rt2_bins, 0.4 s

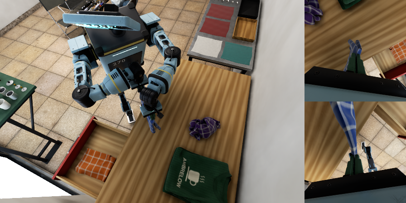R 371 -11 1016, -7 0 -100, -6 -100 1, 2. L 593 -28 1023, 10 -1 -99, -6 -100 1, 2. Base. Camera 946 -162 1852, -47 19 -86, 45 89 -5

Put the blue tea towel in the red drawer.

0 128 128 128 128 128 128 255 128 128 128 128 128 128 255 154 115 100
